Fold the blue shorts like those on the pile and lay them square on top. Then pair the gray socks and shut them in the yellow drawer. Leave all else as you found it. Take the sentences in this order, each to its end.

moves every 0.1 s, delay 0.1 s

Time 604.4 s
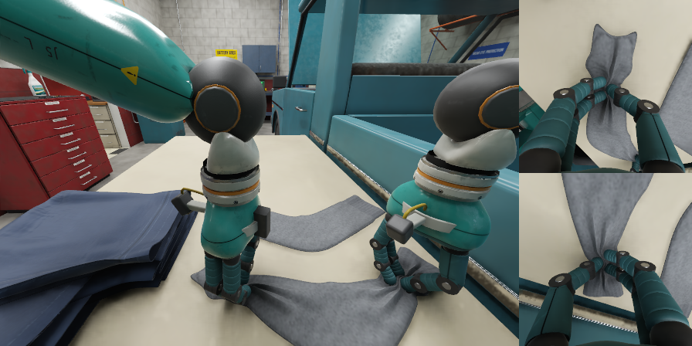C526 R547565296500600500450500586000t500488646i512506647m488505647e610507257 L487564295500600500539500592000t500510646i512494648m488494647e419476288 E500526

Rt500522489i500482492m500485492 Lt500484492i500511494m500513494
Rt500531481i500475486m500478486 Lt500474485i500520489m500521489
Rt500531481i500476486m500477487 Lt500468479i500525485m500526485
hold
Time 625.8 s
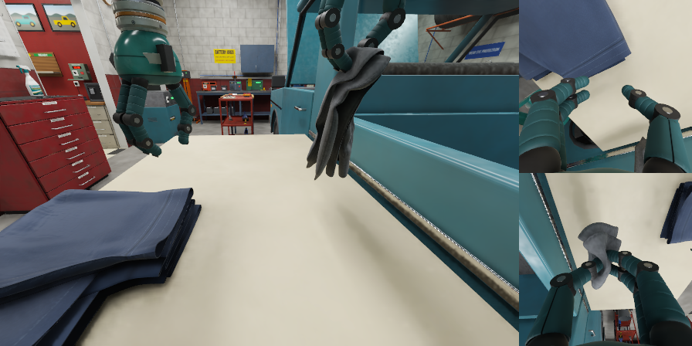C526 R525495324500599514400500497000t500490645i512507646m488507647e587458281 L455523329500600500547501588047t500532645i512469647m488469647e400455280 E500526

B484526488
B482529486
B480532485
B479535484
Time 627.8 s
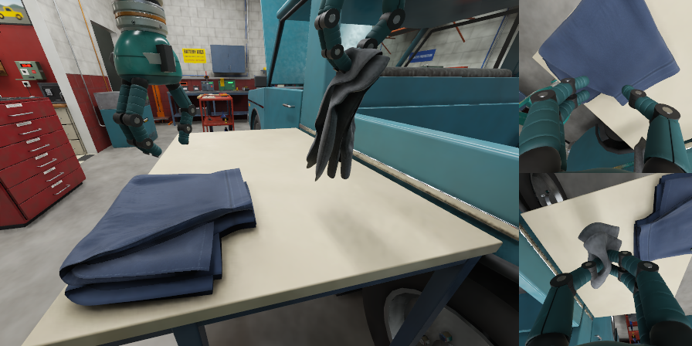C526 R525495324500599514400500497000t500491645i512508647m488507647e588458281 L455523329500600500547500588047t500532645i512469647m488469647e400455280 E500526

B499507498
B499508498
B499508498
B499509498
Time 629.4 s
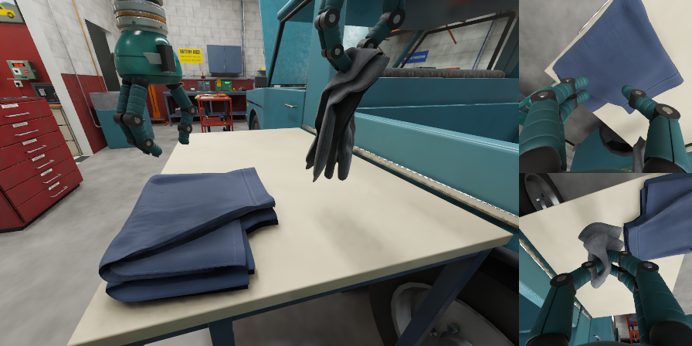C526 R525495324500599514400500497000t500491645i512508647m488507647e588458281 L455523329500600500547500588047t500532645i512469647m488469647e400455281 E500526

hold
B500501500
B499503500
B499508498
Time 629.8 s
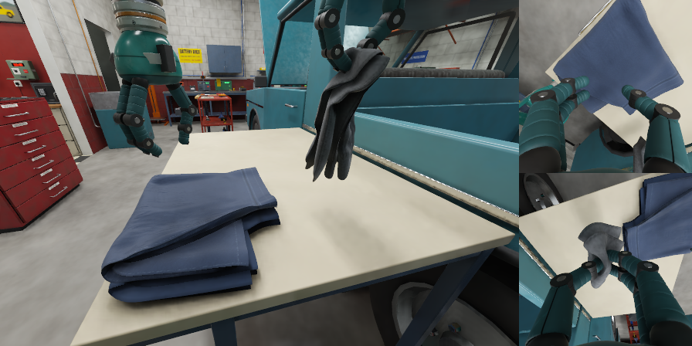C526 R525495324500599514400500497000t500491645i512508647m488507647e587458281 L455523329500600500547501588047t500532645i512469647m488469647e400455280 E500526

B498513496
B497519495
B497524495
B496528494
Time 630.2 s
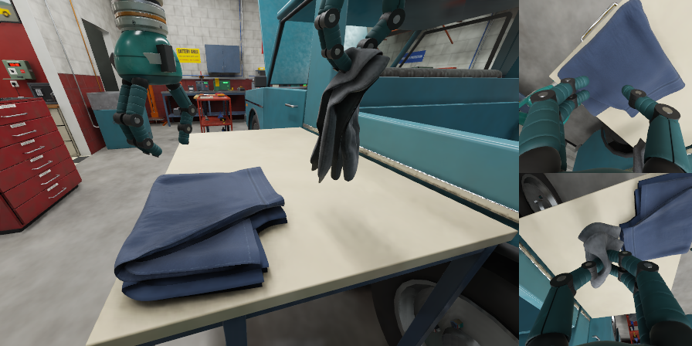C526 R525495324500599514400500497000t500491645i512508647m488507647e587458281 L455523329500600500547501588047t500532645i512469647m488469647e400455281 E500526

B496531493
B496533492
B495535491
R500500500 B495536491
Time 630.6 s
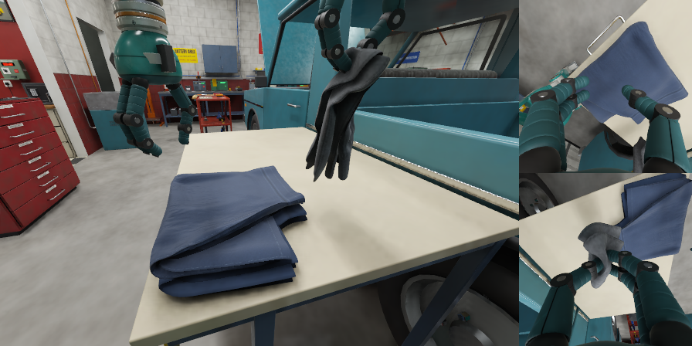C526 R525495324500599514400500497000t500491645i512508647m488507647e588458281 L455523329500600500547501588047t500532645i512469647m488469647e400455280 E500526

Rt500530481 B495535492
B496533492
B496531492
B496527493
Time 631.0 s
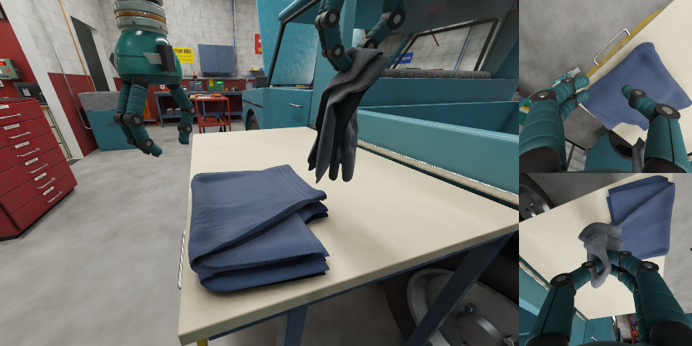C526 R525495324500599514400500497000t500491645i512508647m488507647e588458281 L455523329500600500547500588047t500532645i512469647m488469647e400455280 E500526

B497523495
B497519496
B498514497
B499508498
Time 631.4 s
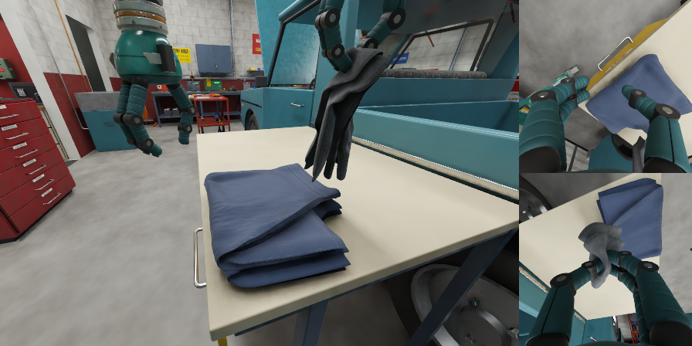C526 R525495324500599514400501497000t500491645i512508647m488507647e588458281 L455523329500600500547500588047t500532645i512469647m488469647e400455281 E500526

hold
B500501499
B501502500
B501504500
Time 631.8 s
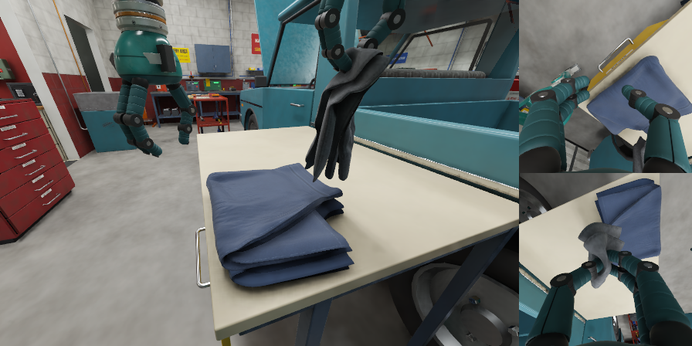C526 R525495324500599514400500497000t500491645i512508647m488507647e587458281 L455523329500600500547501588047t500532645i512469647m488469647e400455281 E500526

B501506499
B501507499
B501508499
B501508499
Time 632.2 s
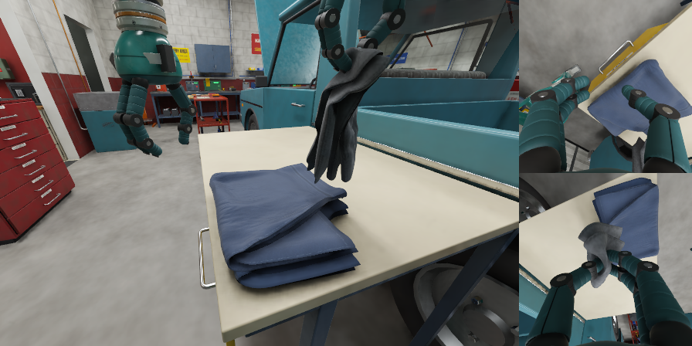C526 R525495324500599514400500497000t500491645i512508647m488507647e588458281 L455523329500600500547500588047t500532645i512469647m488469647e400455280 E500526

B502509499
B502510499
B502510499
B502510499
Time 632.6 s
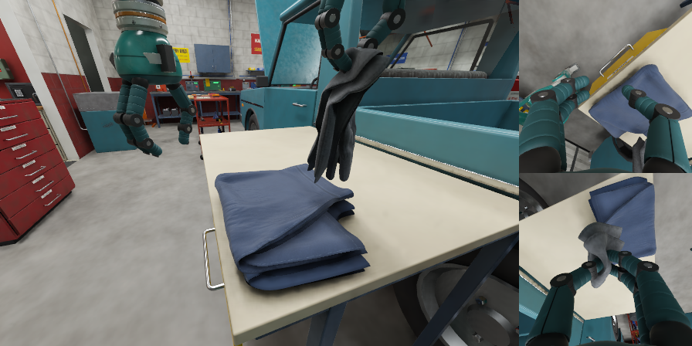C526 R525495324500599514400500497000t500491645i512508647m488507647e588458281 L455523329500600500547500588047t500532645i512469647m488469647e400455280 E500526

B501510499
B501509499
B502509499
B502508499
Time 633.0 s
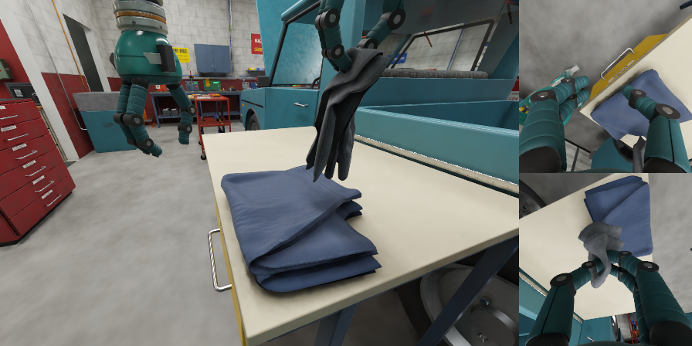C526 R525495324500599514400500497000t500491645i512508647m488507647e588458281 L455523329500600500547500588047t500532645i512469647m488469647e401455280 E500526

B501507499
B501506499
B501504499
B500503499
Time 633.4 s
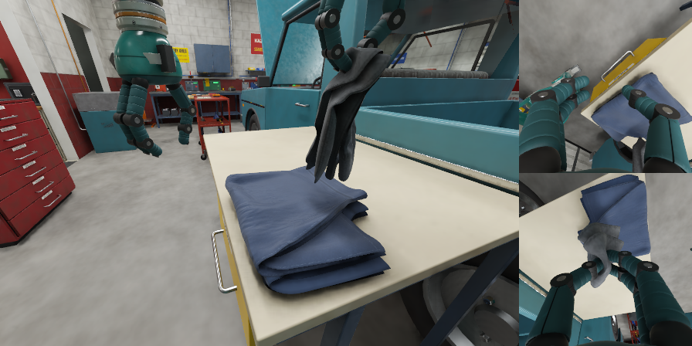C526 R525495324500599514400500497000t500491645i512507647m488507647e588458281 L455523329500600500547500588047t500532645i512469647m488469647e400455281 E500526

hold
hold
B501501500
B501503500
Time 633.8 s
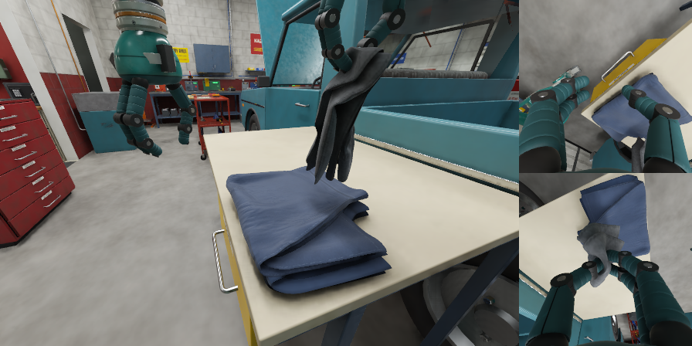C526 R525495324500599514400500497000t500491645i512508647m488507647e588458282 L455523329500600500547500588047t500532645i512469647m488469647e400455281 E500526

B501504500
B501505500
B501506499
B501508499
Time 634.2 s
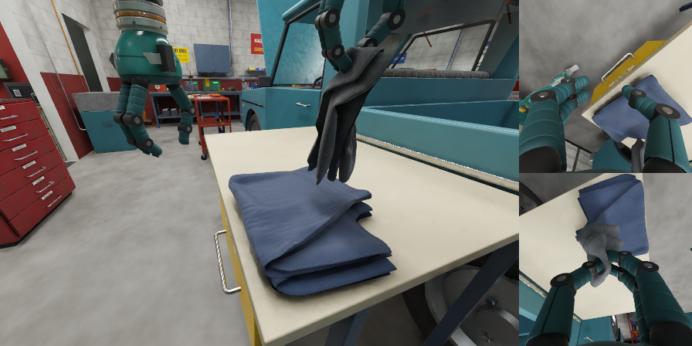C526 R525495324500599514400500497000t500492645i512508647m488507647e588458281 L455523329500600500547500588047t500532645i512469647m488469647e400455281 E500526

B501509499
B502509499
B502509499
B502510499
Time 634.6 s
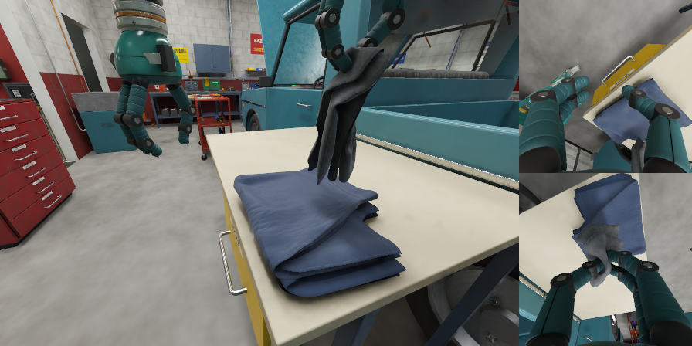C526 R525495324500599514400500497000t500492645i512508647m488507647e588458281 L455523329500600500547500588047t500532645i512469647m488469647e401455280 E500526

B502510499
B502510499
B501510499
B501510498
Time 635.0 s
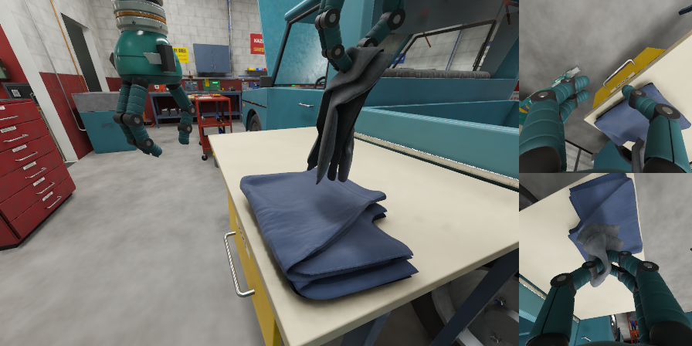C526 R525495324500599514400500497000t500492645i512508647m488507647e588458281 L455523329500600500547500588047t500532645i512469647m488469647e400455280 E500526

B502509498
B502508499
B501507500
B501507499
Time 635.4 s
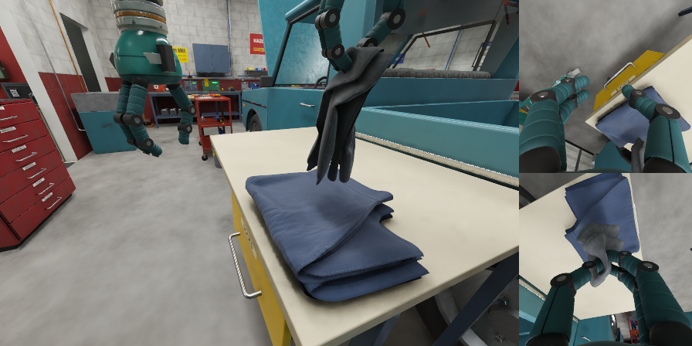C526 R525495324500599514400500497000t500492645i512508647m488507647e588458281 L455523329500600500547500588047t500532645i512469647m488469647e401455280 E500526

B501506499
B501505499
hold
B500501500
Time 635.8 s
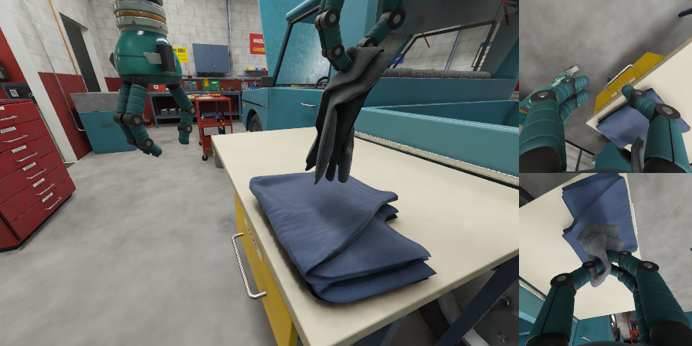C526 R525495324500599514400501497000t500492645i512508647m488507647e588458281 L455523329500600500547500588047t500532645i512469647m488469647e400455280 E500526

hold
B500501500
B501503500
B501504500
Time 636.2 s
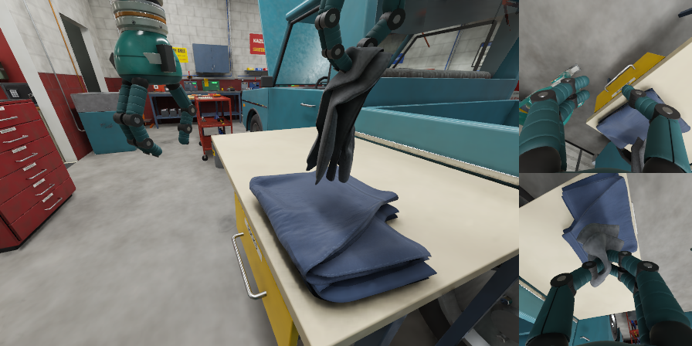C526 R525495324500599514400500497000t500492645i512508647m488507647e587458281 L455523329500600500547500588047t500532645i512469647m488469647e400455281 E500526

B501505499
B501507499
B501508499
B502509499
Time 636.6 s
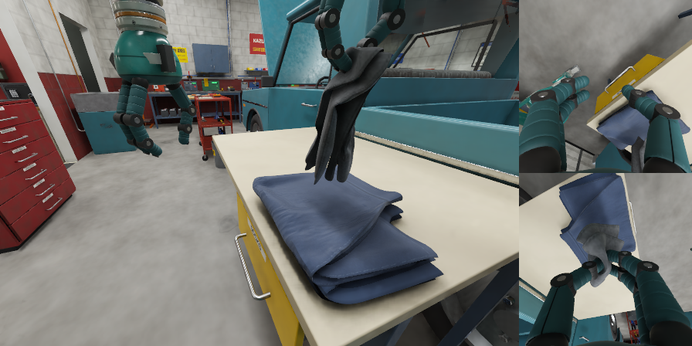C526 R525495324500599514400500497000t500492645i512508647m488507647e588458281 L455523329500600500547500588047t500532645i512469647m488469647e400455281 E500526

B502509499
B502509499
B502510499
B501510499
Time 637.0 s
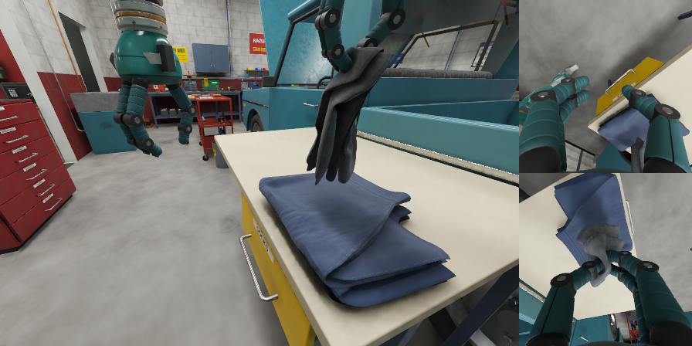C526 R525495324500599514400500497000t500492645i512508647m488507647e588458281 L455523329500600500547501588047t500532645i512469647m488469647e401455280 E500526

B501510499
B502510499
B502509498
B502508499
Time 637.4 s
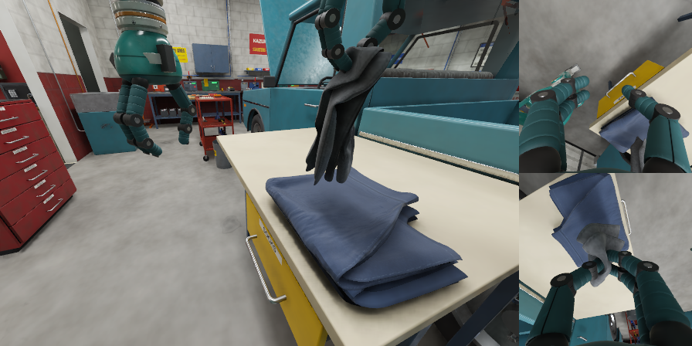C526 R525495324500599514400500497000t500492645i512508647m488507647e588458281 L455523329500600500547500588047t500532645i512469647m488469647e401455280 E500526

B501507499
B501506499
B501505499
B501504500
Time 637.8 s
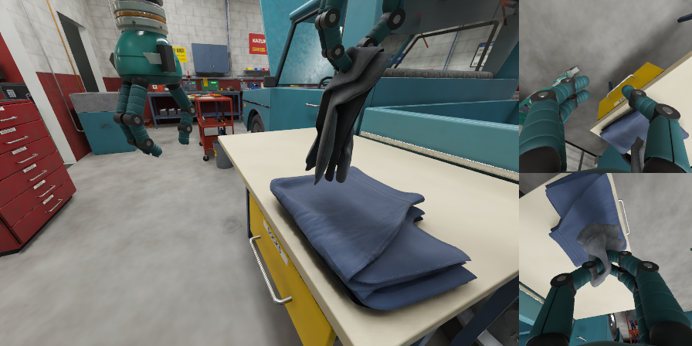C526 R525495324500599514400500497000t500492645i512508647m488507647e588458281 L455523329500600500547500588047t500532645i512469647m488469647e400455281 E500526

hold
B500501500
B500504499
B501510499
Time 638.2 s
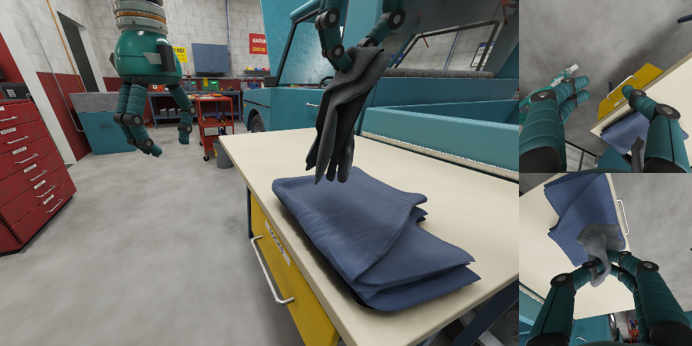C526 R525495324500599514400500497000t500492645i512508647m488507647e587458281 L455523329500600500547501588047t500532645i512469647m488469647e400455281 E500526

B503517498
B505523497
B505527497
B505530497
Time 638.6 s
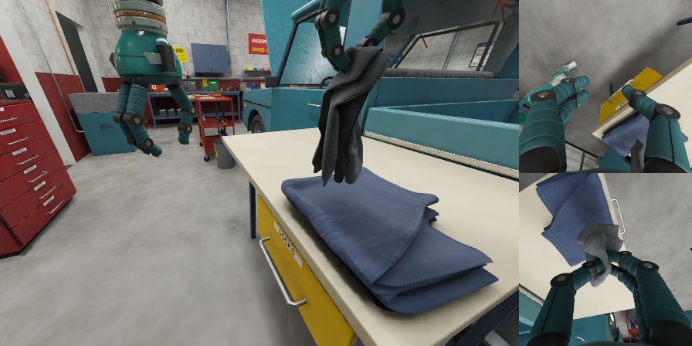C526 R525495324500599514400500497000t500492645i512508647m488507647e588458281 L455523329500600500547501588047t500532645i512469647m488469647e400455280 E500526

B506533496
B506534496
B506534496
B506532496
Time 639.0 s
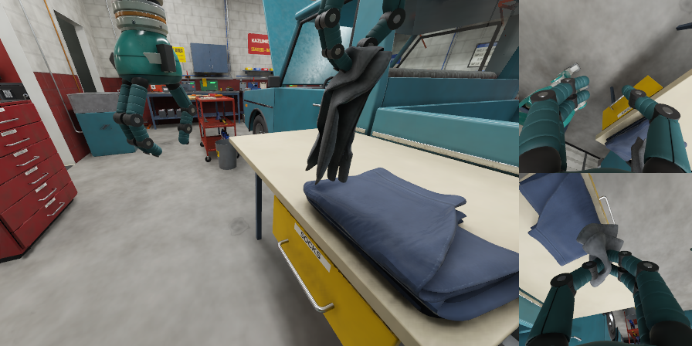C526 R525495324500599514400500497000t500492645i512508647m488507647e590458281 L455523329500600500547500588047t500532645i512469647m488469647e402455280 E500526

B505529496
B504524497
B504519498
B503513498
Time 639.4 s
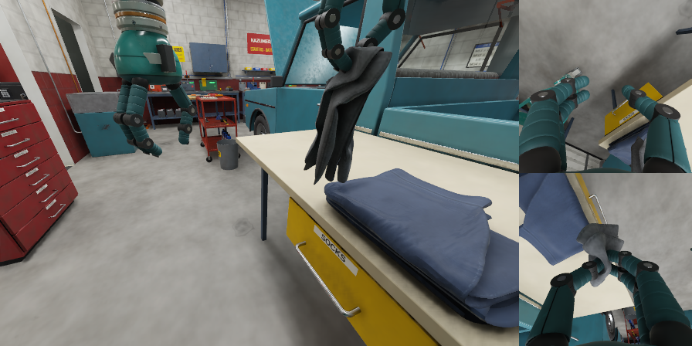C526 R525495324500599514400501497000t500492645i512508647m488507647e589458281 L455523329500600500547500588047t500532645i512469647m488469647e401455280 E500526

B501507499
hold
hold
hold
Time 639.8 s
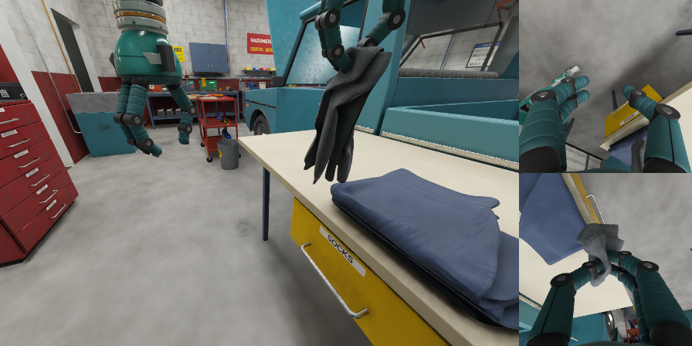C526 R525495324500599514400500497000t500492645i512508647m488507647e588458281 L455523329500600500547500588047t500532645i512469647m488469647e400455281 E500526

hold
hold
hold
hold
